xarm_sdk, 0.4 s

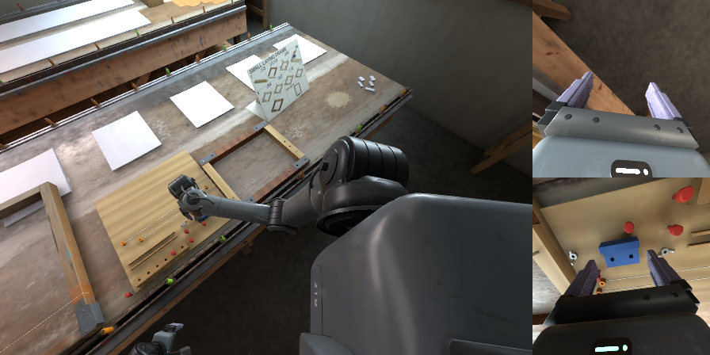R 485 -334 846, 0 0 -100, 67 74 0, 86. L 463 128 783, 0 0 -100, 0 100 0, 94. Base. Head -83 60. Camera 168 -66 1654, 6 -49 -87, -99 -12 0
right.set_servo_cartesian([485.4, -334.0, 845.6, -179.9, -0.1, 137.8])
right.set_gripper_position(782)
left.set_servo_cartesian([463.3, 128.2, 783.3, 180.0, 0.0, 180.0])
left.set_gripper_position(850)
base.move(0.0, 0.0, 0.0)
head.move(-83.1, 60.2)

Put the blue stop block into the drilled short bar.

right.set_servo_cartesian([485.3, -334.9, 815.9, -179.9, -0.1, 137.3])
left.set_servo_cartesian([463.1, 128.0, 783.3, 180.0, 0.0, 180.0])
base.move(-0.2, 0.2, 0.0)
